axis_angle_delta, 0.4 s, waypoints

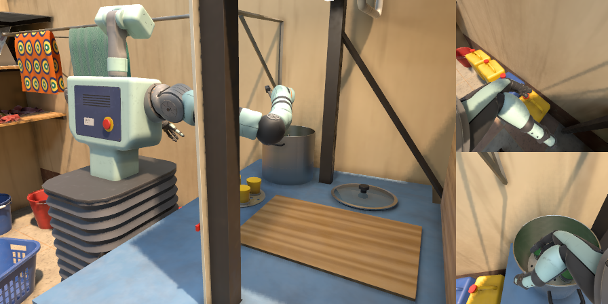R 523 -347 1021, 12 77 -63, 89 -37 -27, 34, tips 13 7 105, 13 70 105, 5 37 62. L 435 80 929, 44 -57 -70, -47 -81 36, 81, tips 13 10 103, 18 -89 104, 3 -90 105. Base. Camera -728 -906 1298, 82 50 -29, 52 -86 -2

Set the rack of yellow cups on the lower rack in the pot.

right position: -12.7 1.6 -1.6; rotation: -0.55 -0.17 0.82 24.7; gripper: 3.1; thumb: 0.0 0.2 0.0; index: 0.0 0.0 0.0; middle: 0.1 0.0 0.0
left position: 0.0 0.0 0.0; rotation: 0.81 0.41 0.42 0.1; thumb: 0.0 0.0 0.0
base: 0.0 0.0 0.0
